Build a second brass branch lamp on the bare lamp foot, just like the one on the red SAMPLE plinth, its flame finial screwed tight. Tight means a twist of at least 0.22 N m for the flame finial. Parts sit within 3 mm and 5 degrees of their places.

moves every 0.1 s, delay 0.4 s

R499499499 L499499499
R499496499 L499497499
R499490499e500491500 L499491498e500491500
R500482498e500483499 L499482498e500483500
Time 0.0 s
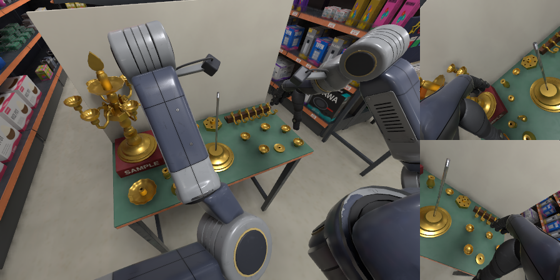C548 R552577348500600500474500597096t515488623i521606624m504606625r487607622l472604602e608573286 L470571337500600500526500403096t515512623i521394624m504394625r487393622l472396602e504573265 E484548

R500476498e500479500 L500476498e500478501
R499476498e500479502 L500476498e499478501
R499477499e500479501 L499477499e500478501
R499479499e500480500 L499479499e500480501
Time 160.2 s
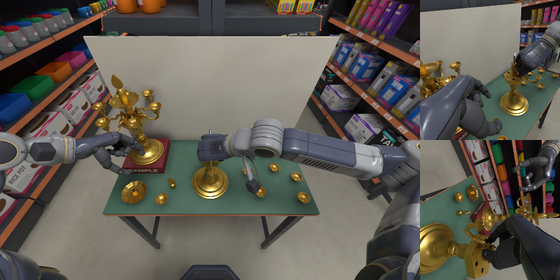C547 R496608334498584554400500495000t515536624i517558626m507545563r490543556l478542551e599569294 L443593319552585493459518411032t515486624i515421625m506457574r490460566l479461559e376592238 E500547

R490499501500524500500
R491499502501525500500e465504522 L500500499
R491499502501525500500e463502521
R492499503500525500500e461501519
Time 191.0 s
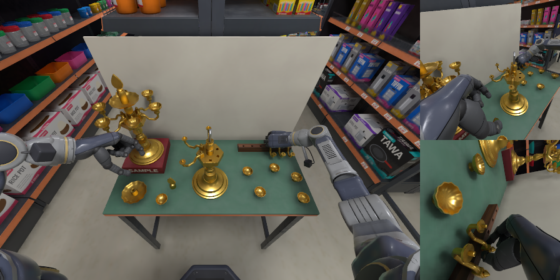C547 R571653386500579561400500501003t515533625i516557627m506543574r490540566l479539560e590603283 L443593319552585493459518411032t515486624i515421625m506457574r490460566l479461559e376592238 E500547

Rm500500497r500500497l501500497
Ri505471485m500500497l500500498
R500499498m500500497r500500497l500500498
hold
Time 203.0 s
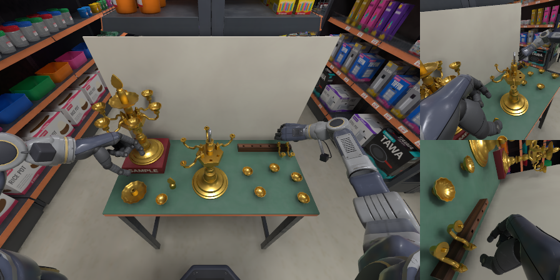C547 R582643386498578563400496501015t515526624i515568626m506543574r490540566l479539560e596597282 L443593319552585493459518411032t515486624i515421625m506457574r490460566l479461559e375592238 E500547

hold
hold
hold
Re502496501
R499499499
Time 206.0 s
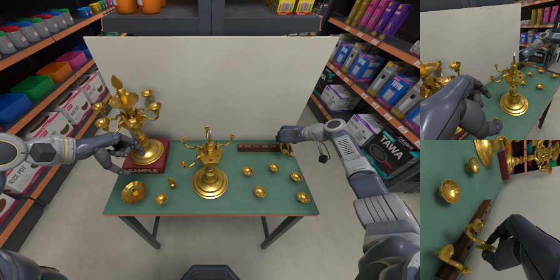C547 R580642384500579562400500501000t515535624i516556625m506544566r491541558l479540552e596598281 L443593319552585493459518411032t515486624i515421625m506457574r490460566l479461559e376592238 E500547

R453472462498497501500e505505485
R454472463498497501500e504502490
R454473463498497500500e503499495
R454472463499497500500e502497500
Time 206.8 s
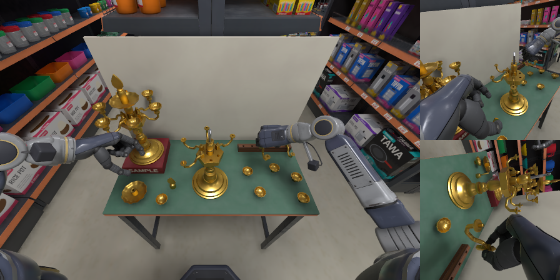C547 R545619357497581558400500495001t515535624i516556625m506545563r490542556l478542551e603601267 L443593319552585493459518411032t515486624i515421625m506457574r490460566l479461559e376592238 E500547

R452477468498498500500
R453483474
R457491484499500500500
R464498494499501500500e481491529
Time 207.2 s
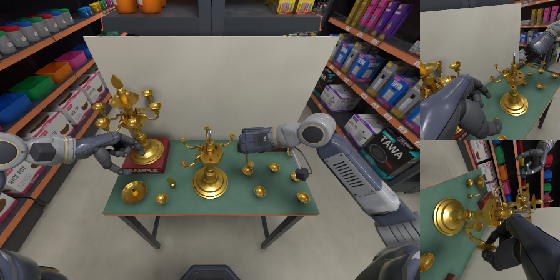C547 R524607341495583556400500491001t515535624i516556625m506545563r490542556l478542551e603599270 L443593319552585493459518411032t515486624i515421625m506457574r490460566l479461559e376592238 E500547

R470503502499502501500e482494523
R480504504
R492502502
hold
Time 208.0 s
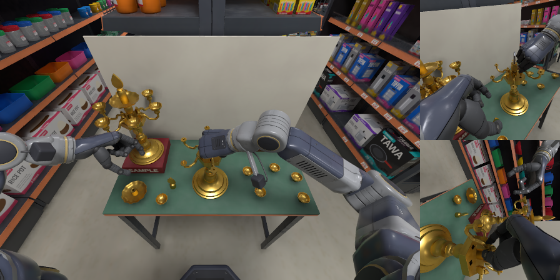C547 R497603334495584554400500491001t515535624i516556625m506545563r490542556l478542551e592591291 L443593319552585493459518411032t515486624i515421625m506457574r490460566l479461559e376592238 E500547

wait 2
R501500499499499499500
R501502500
R501502500498499499500
R501503500
R500504500500499500500
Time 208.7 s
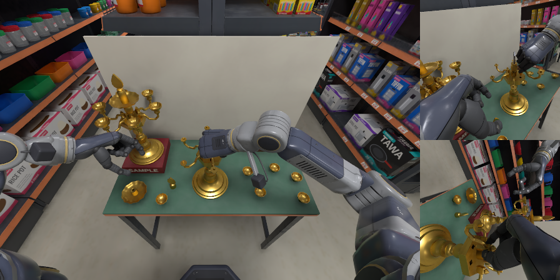C547 R497603334495584554400500491001t515535624i516556625m506545563r490542556l478542551e592592291 L443593319552585493459518411032t515486624i515421625m506457574r490460566l479461559e376592238 E500547

R500506499500499500500
R501507499
R501507499
hold
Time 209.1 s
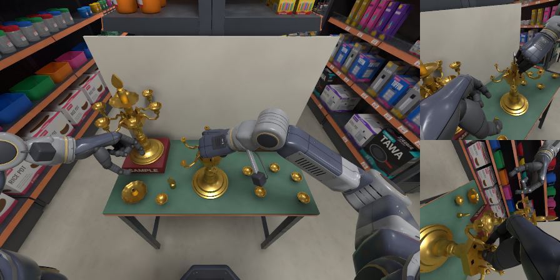C547 R497604334496585552401501490001t515535624i516556625m506545563r490542556l478542551e591591292 L443593319552585493459518411032t515486624i515421625m506457574r490460566l479461559e376592238 E500547

R501501499
hold
hold
R501503499
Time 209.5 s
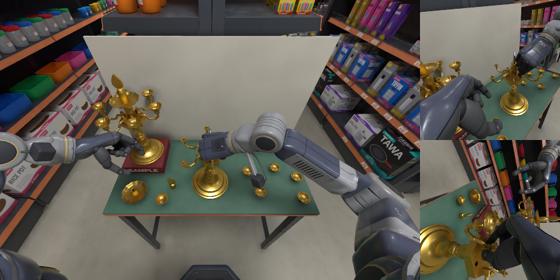C547 R497607334495585552401501489001t515535624i516556625m506545563r490542556l478542551e591593290 L443593319552585493459518411032t515486624i515421625m506457574r490460566l479461559e376592238 E500547

R501506499500501500500
R500505499500505500500
R497501498500510500500
R494500498500517499500
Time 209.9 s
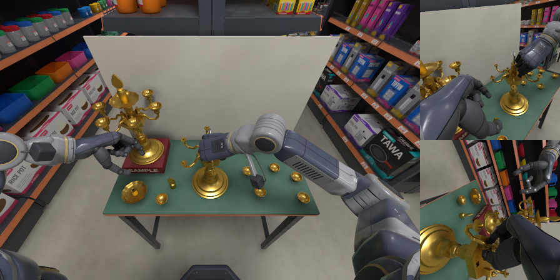C547 R497608334495585552401501489001t515535624i516556625m506545563r490542556l478542551e591594290 L443593319552585493459518411032t515486624i515421625m506457574r490460566l479461559e376592238 E500547

R492500499500523499500
R490499500500526500500
R489499501500526501500
R490499502501526501500
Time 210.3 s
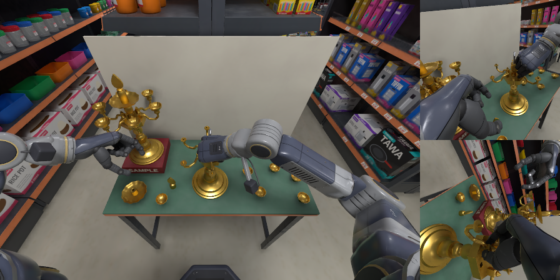C547 R496610334501586552400501500001t515535624i516556625m506545563r490542556l478542551e590595290 L443592319552585493459518411032t515486624i515421625m506457574r490460566l479461559e376592238 E500547

R491499503501526500500
R492499504500526500500t507530486i506472485r500501499e464493518
R492499505500526500500e463492516
R493499506501526500500e461493512
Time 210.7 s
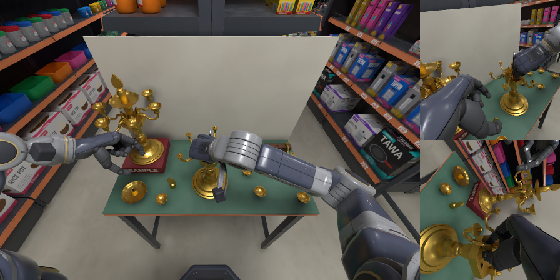C547 R493610335520586547407501538001t513535624i516556625m506545562r490542556l478542551e580596297 L443593319552585493459518411032t515486624i515421625m506457574r490460566l479461559e376592238 E500547

R494499506501525500500e464493510
R495499505500520500500
R497499504500514500500
R499499501500508500500
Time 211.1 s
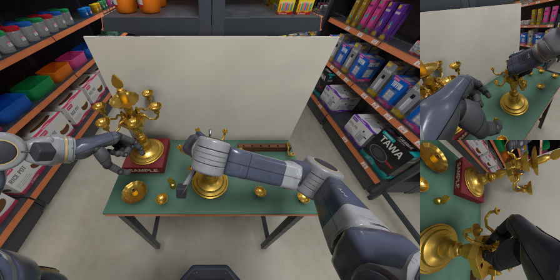C547 R490610337537586536429501570001t514534624i516555625m506545562r490543556l478542551e565594304 L443593319552585493459518411032t515486624i515421625m506457574r490460566l479461559e376592238 E500547

hold
hold
Rt505524491i504479490
Rt502508498i501493498
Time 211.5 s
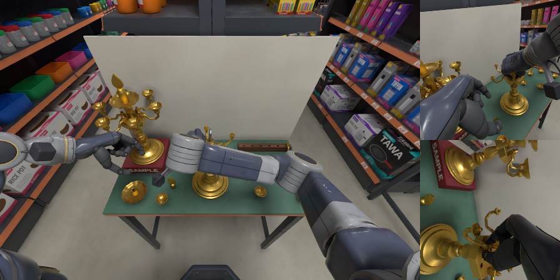C547 R489610338545586525450501587001t514534624i516556625m506545562r490543556l478542551e553592308 L443593319552585493459518411032t515486624i515421625m506457574r490460566l479461559e376592238 E500547

Rt500499500i500501500
Rt500498500i499502500
R501500500t500497500i499503500
Rt500497500i499504500
Rt501493500i499509500m500499505r500499504l500499504
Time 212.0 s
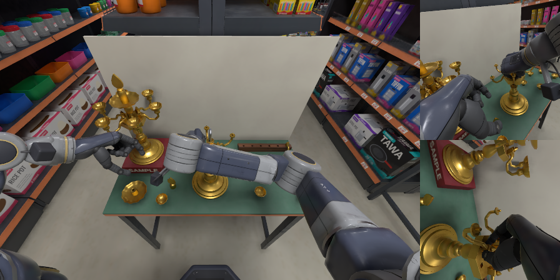C547 R489610338546585524451501587002t514534624i516556625m506545562r490543556l478542551e552592308 L443592319552585493459518411032t515486624i515421625m506457574r490460566l479461559e376592238 E500547

Rm500499504l500499503
Rt501497500m500499508r500498507l501498506
Ri500503500m500500505r500499503l500500503
Rr500500502l500500503
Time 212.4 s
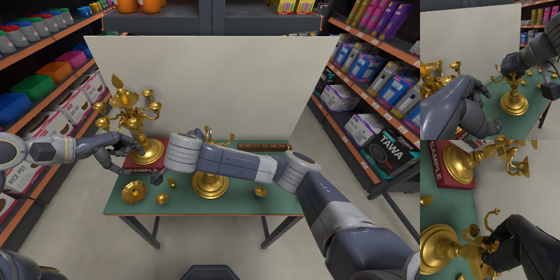C547 R489610339546586524451501587007t514530625i516559625m506545562r490543556l478542551e552592308 L443593319552585493459518411032t515486624i515421625m506457574r490460566l479461559e376592238 E500547

Ri500502500m500500502r500500502l500500502
Rt500501500m500500502
Rm500500502r500500502
R501498499i499502501m500500502r500500502l501500501
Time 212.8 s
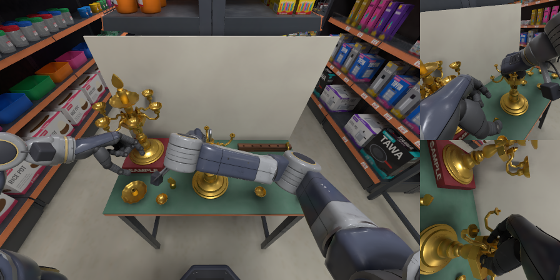C547 R489610339546586524451502587015t515525625i515566625m507543570r490541562l478540556e552592308 L443592319552585493459518411032t515486624i515421625m506457574r490460566l479461559e376592238 E500547

R497491497m500500502
R493483494
R491478493500499500500l500499501
R492474494501497500500i500499499
R498465496501495500500
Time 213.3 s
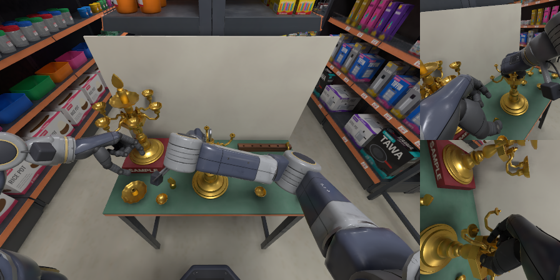C547 R489609338546586524451502587015t515526625i515568626m507543573r490541565l479540558e552591308 L443593319552585493459518411032t515486624i515421625m506457574r490460566l479461559e376592238 E500547

R506457499502493500500r500500501e500476508
R515455504502492500500e512477508
R523459508502491500500e525476507
R528471511502490500500e539476504
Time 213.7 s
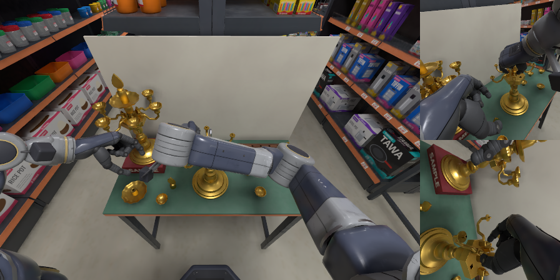C547 R485599336545585526448501585015t515526625i515568626m507543574r490541565l478539560e547587310 L443593319552585493459518411032t515486624i515421625m506457574r490460566l479461559e376592238 E500547

R531484513502490500500e550481499
R537499517502490500500e555500489
R544511521501489500500e559520478
R549522523501488501500e558531467
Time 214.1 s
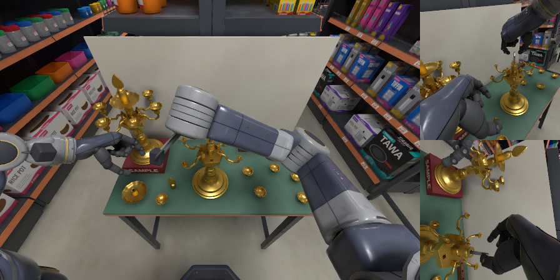C547 R492581339541584535437498578015t515526625i515568625m507544574r490541566l478539560e551577313 L443593319552585493459518411032t515486624i515421625m506457574r490460566l479461559e376592238 E500547

R551528524502488500500e551542458
R552531523502488500500e541544452
R552532522502488500500e535537450
R553533522501488500500
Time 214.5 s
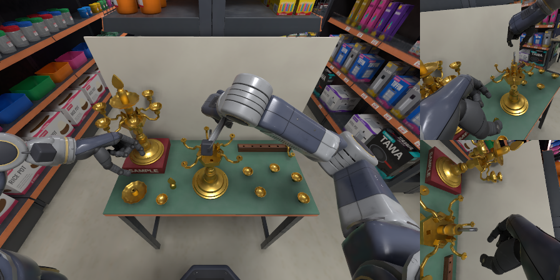C547 R509582348535583543425497566015t515526625i515568625m507544574r490541566l478539560e575576308 L443593319552585493459518411032t515486624i515421625m506457574r490460566l479461559e376592238 E500547

R553533522501488499500
R552533522502487499500
R552533522502487499500
R552534522502488499500
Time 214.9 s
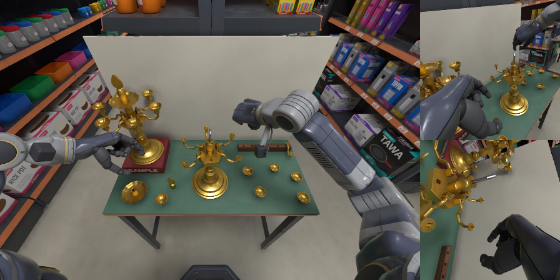C547 R531596358526582550414496552015t515526625i515568625m507544574r490541566l478539560e594593288 L443592319552585493459518411032t515486624i515421625m506457574r490460566l479461559e376592238 E500547

R551534522502488499500
R551533522502488499500
R551532522502488499500
R548530521502488499500
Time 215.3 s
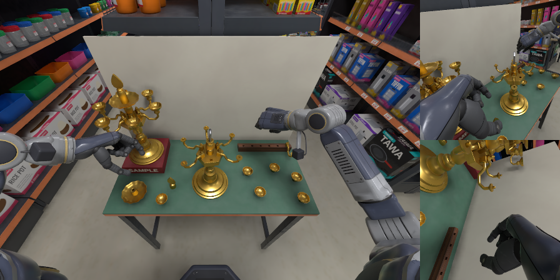C547 R554611369517581556406496535015t515526625i515568625m507544574r490541566l478539560e600601272 L443592319552585493459518411032t515486624i515421625m506457574r490460566l479461559e376592238 E500547

R544529520501489499500
R538528516501490499500
R530528512501492499500
R522528508501494499500
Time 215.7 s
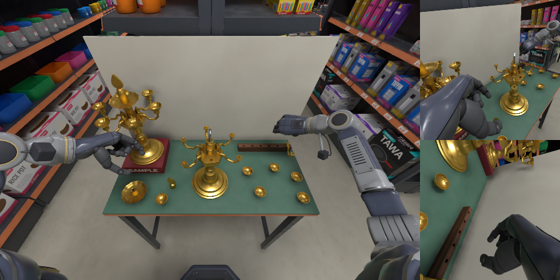C547 R576626379507580560402495517015t515526625i515568625m507544574r490541566l478539560e600602271 L443592319552585493459518411032t515486624i515421625m506457574r490460566l479461559e375592238 E500547

R512528504501496499500
R505523501
R502511499500499499500
hold
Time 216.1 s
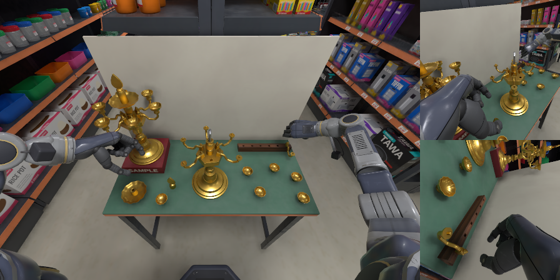C547 R591638385498579561400495503015t515526625i515568625m507544574r490541566l478539560e597595282 L443592319552585493459518411032t515486624i515421625m506457574r490460566l479461559e375592238 E500547

hold
hold
hold
hold
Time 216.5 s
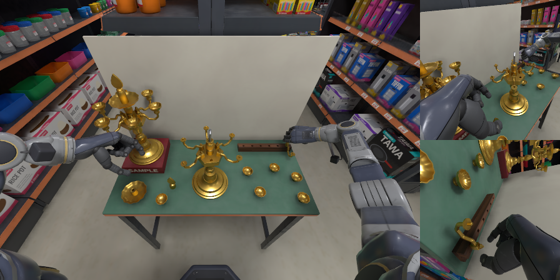C547 R593646386497578562400496500015t515526625i515568625m507544574r490541566l478539560e593593288 L443592319552585493459518411032t515486624i515421625m506457574r490460566l479461559e375592238 E500547

R499499499
R498499498
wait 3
R500508498500501499500t500505500i500496500
R500516498499502497500
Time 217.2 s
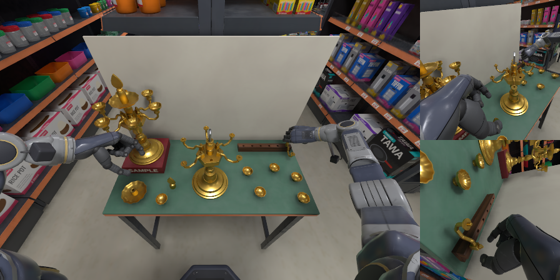C547 R592646386497579562400496500015t515526625i515568625m507544574r490541566l478539560e593593288 L443592319552585493459518411032t515486624i515421625m506457574r490460566l479461559e375592238 E500547

R499517498t500505500i500496500
R499512499t500505500i500496500
R499506499t500505500i500496500
Rt500505500i500496500
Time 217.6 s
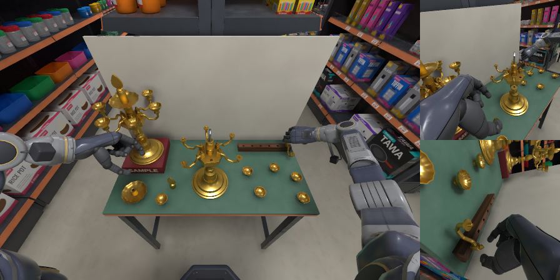C547 R593647386498579562400497500014t515527625i515568625m507544574r490541566l478539560e593594288 L443592319552585493459518411032t515486624i515421625m506457574r490460566l479461559e375592238 E500547

Rt500500499i500496500
Rt500499499i500496500
Ri500495500
Rt500501500i500499500
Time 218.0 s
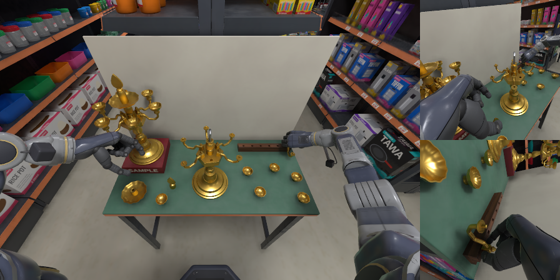C547 R592653386500579561400499501005t515533625i515562625m507544574r490541566l478539560e591595289 L443592319552585493459518411032t515486624i515421625m506457574r490460566l479461559e375592238 E500547

Rt502513496i502490496m500500499r500500498l501501499
Rt503525491i504480490m500500497r500500497l501500497
R501498499t504531486i506472485
R500488498t504529487i505473486m500500497r500500497l501500497e506496497
